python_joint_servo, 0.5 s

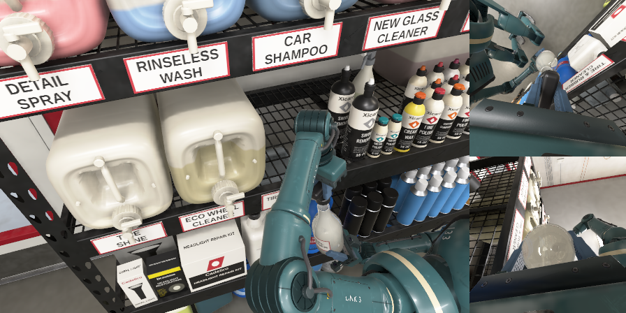R joints 35 4 -85 84 30 46 4, 305 219 775, 7 77 64, -99 12 -3, 77. L joints 2 126 33 110 -33 96 155, 301 268 1017, 1 -22 -98, 90 44 -9, 24. Torso joints 169. Camera -114 564 1552, 74 -16 -65, -27 -96 -7
right.servo_j([0.603, 0.070, -1.487, 1.460, 0.527, 0.798, 0.067])
right.gripper.move(0.077)
left.servo_j([0.035, 2.192, 0.579, 1.928, -0.580, 1.670, 2.705])
left.gripper.move(0.024)
torso.move(0.169)

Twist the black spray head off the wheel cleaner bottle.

right.gripper.move(0.067)
left.servo_j([-0.175, 2.300, 0.708, 1.808, -0.602, 1.670, 2.330])
left.gripper.move(0.001)
